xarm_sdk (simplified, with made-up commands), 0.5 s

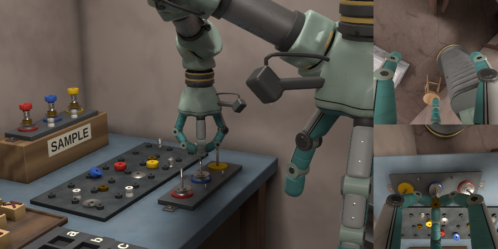R 139 -554 73, 0 0 -100, 100 -10 0, 16, tips 0 -17 132, 14 8 132, -14 8 132. L 444 86 258, 0 0 -100, 0 -100 0, 142, tips 0 82 147, 71 -41 147, -71 -41 147. Base. Camera 826 362 468, -56 -78 -28, -81 59 -2
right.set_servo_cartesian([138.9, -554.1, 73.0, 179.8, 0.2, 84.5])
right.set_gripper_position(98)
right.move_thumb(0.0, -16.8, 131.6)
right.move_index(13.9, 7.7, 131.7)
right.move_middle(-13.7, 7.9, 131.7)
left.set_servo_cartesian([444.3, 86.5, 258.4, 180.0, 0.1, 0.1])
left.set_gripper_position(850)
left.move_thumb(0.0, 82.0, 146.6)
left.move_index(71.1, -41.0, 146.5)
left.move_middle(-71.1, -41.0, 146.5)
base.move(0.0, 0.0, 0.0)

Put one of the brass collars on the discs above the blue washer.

right.set_servo_cartesian([139.2, -554.7, 45.5, 179.8, 0.2, 84.5])
right.set_gripper_position(10)
right.move_thumb(0.0, -11.4, 128.8)
right.move_index(5.6, 3.2, 126.1)
right.move_middle(-5.4, 3.4, 126.3)
left.set_servo_cartesian([444.3, 86.2, 258.4, 179.9, 0.1, 0.1])
base.move(0.1, 0.1, 0.0)
